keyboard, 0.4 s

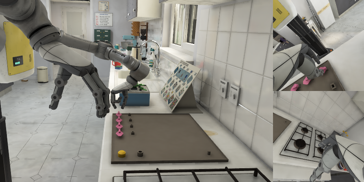R -125 178 526, 0 100 0, 97 0 -25, 104, tips 9 -10 133, 25 112 135, 6 113 135, -11 113 131. L -82 415 1245, -1 100 0, 100 1 9, 11, tips 15 -31 134, 16 -69 135, 7 -47 81, -11 -43 72. Base. Camera 479, 1 25 97, 100 -3 0

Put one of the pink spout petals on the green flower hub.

R> w1 L> d1 f1
